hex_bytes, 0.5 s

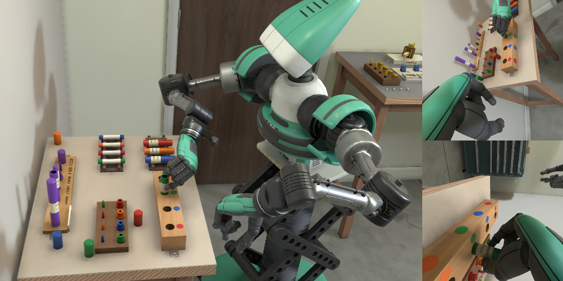R -54 767 1043, -68 65 -34, 45 0 -89, 9, tips 15 29 124, 16 61 125, 7 44 66, -10 42 60, -22 40 54. L 103 656 714, -14 98 -11, 66 1 -75, 14, tips 15 -26 125, 15 -67 126, 6 -43 74, -10 -40 66, -22 -39 59. Base. Camera 843, 5 51 86, 100 -9 0

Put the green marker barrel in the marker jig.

7C98067D0800800800E058037B380D7FA85E814800800800800800800800800800800800800800800800DA7800800800800800800800800800800800800800800800800800800
